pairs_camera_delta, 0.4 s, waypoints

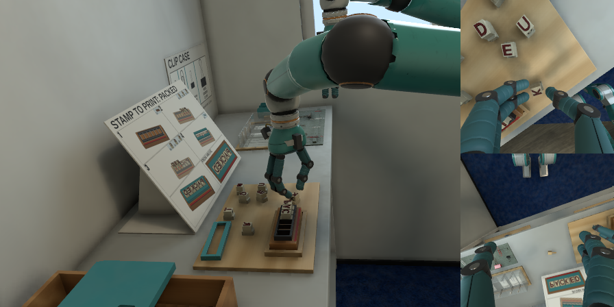R 272 -172 990, 15 93 35, -50 37 -78, 126, tips 0 -75 146, 12 74 147, -12 74 147. L 139 75 888, 15 93 34, 85 -29 43, 25, tips 0 22 145, 12 -21 146, -12 -20 147. Camera 446, -15 -93 -35

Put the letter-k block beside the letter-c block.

R: position x=+0 y=+0 z=+0 | L: position x=+2 y=+10 z=+4 rotation rx=+0.2 ry=-0.4 rz=-0.2 grip=-9 thumb thumb_x=+0 thumb_y=-5 thumb_z=+0 index index_x=+0 index_y=+4 index_z=+0 middle middle_x=+0 middle_y=+5 middle_z=+0
